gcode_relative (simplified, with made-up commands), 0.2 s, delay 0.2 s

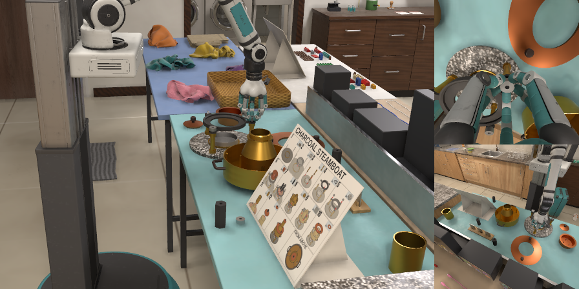R 575 212 121, 0 0 -100, -7 -100 0, 22, tips 0 -17 147, 18 -6 147, 12 17 147, -11 15 146, -17 -6 147. Base. Camera 325 -1762 847, 5 92 -39, 100 -5 2

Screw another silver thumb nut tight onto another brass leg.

G91 G1 X0.8 Y0.1 Z-0.1 A0.0 B0.0 C-19.1 S7.1
